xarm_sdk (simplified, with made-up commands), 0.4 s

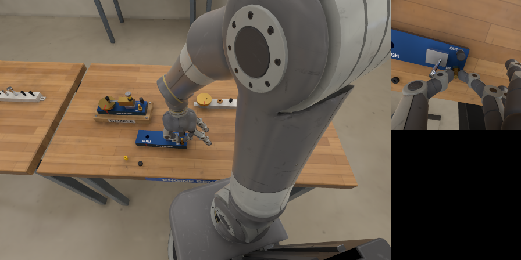R 380 83 67, 0 0 -100, -16 -99 0, 5, tips 0 -15 176, 30 102 173, 0 13 178, -30 102 173. Base. Camera 6 137 720, 51 -15 -85, -28 -96 0
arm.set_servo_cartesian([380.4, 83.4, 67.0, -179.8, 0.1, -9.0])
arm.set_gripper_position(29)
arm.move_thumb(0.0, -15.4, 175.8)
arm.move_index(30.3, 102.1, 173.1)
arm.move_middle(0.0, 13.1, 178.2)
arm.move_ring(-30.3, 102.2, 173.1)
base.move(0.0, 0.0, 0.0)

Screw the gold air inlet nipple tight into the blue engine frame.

arm.set_servo_cartesian([380.5, 83.6, 67.0, -179.8, 0.1, -1.9])
arm.set_gripper_position(56)
arm.move_thumb(0.0, -18.3, 175.9)
arm.move_index(30.3, 104.8, 171.5)
arm.move_middle(0.0, 16.0, 178.4)
arm.move_ring(-30.3, 105.0, 171.9)
